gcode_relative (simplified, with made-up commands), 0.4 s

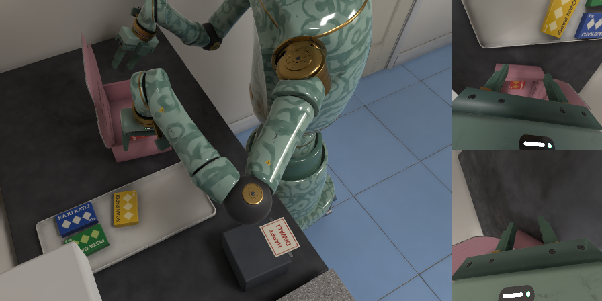R 541 -78 67, 59 12 -80, -67 -48 -56, 46. L 461 270 115, 24 -9 -97, 96 15 22, 72. Base. Camera 319 861 880, -6 -59 -81, -100 9 0

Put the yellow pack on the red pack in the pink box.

T2 G91 G1 X39.0 Y83.0 Z-34.2 A2.8 B6.5 C-2.0 S72.5
